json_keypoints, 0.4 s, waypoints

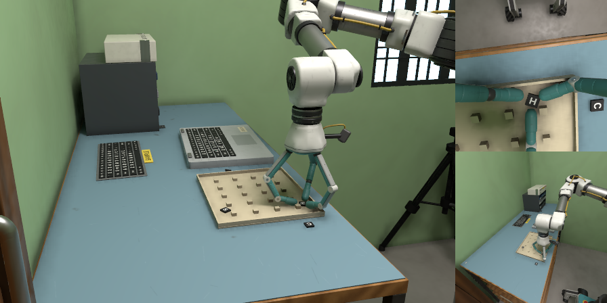R 473 -64 -16, -1 1 -100, 59 81 0, 22, tips 0 -17 167, 15 9 167, -16 9 168. Base. Camera 796 733 415, -19 -93 -33, -98 20 0
{"arm": {"points": [473.9, -64.3, 104.0, 460.7, -80.8, -16.0, 485.5, -46.4, -16.0], "thumb": [0.0, -17.2, 167.4], "index": [15.4, 8.8, 167.3], "middle": [-15.5, 8.9, 167.6]}, "base": [0.0, 0.0, 0.000]}

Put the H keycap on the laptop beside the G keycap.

{"arm": {"points": [472.4, -63.3, 105.0, 463.0, -75.9, -15.1, 481.9, -50.1, -15.0], "thumb": [0.0, -8.2, 167.4], "index": [13.8, 8.1, 167.3], "middle": [-13.2, 8.1, 167.6]}, "base": [-0.4, 0.2, 0.000]}
